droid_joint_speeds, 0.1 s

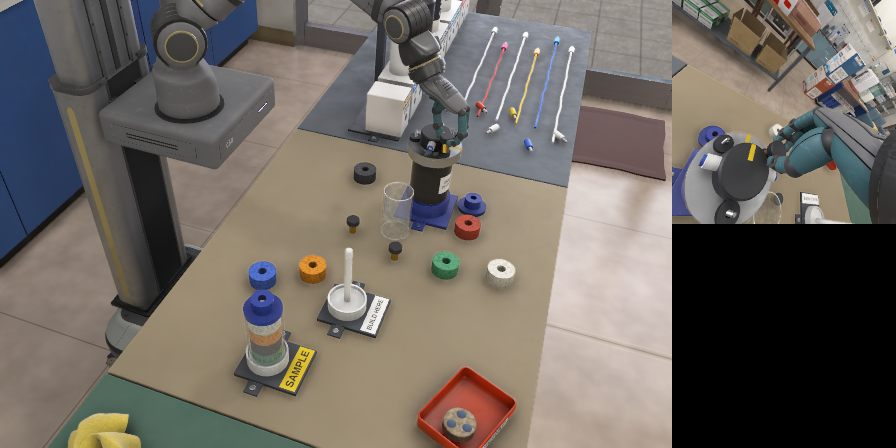R joints -39 47 -60 81 43 39 -2, 627 -23 201, -1 2 -100, 92 -38 -2, 16, tips 13 24 104, 20 54 106, 3 53 105. Torso joints 521. Base. Camera 783 -994 830, -27 70 -66, 93 37 1

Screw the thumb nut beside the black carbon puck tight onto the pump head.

[0.21, 0.85, -0.58, -1.11, -0.27, 1.47, 2.38, 0.98, 0.000, 0.000, 0.000, 0.000, 0.000, 0.000, 0.000, 0.000, 0.000, 0.000, 0.000, 0.000, 0.00]
